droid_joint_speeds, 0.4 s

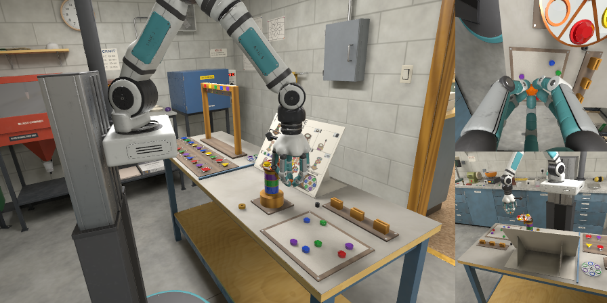R joints 27 29 115 0 35 11, 483 -217 179, 0 0 -100, 79 -62 0, 17, tips 0 -16 146, 17 -5 146, 10 14 146, -9 13 146, -15 -5 146. Torso joints 806. Base. Camera 121 -896 535, 23 92 -32, 96 -26 -6

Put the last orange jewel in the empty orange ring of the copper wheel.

[-0.37, -0.36, 0.21, 0.00, 0.14, 0.11, 0.99, 0.000, 0.000, 0.000, 0.000, 0.000, 0.000, 0.000, 0.000, 0.000, 0.000, 0.000, 0.000, 0.000, 0.000, 0.000, 0.000, 0.000, 0.000, 0.000]
